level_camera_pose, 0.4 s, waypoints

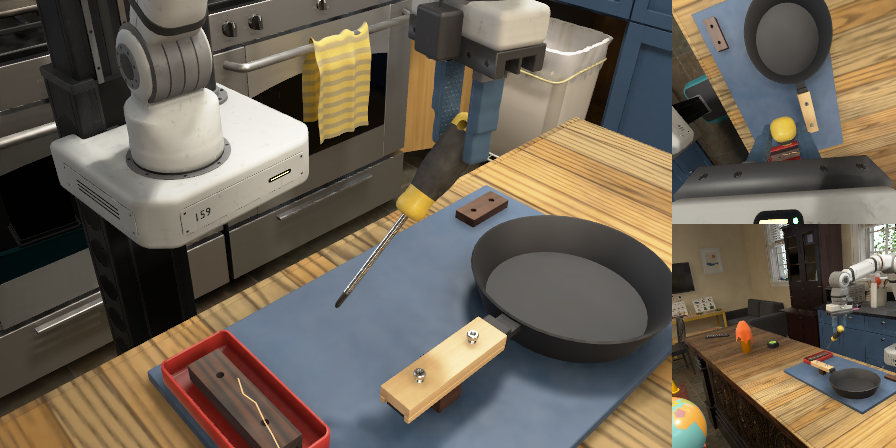R 106 270 505, -1 100 -5, 47 -4 -88, 33. Camera 508, 0 58 81, 100 0 0
R527567376499600495547496412033

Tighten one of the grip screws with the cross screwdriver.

R522557359541591509533495406000
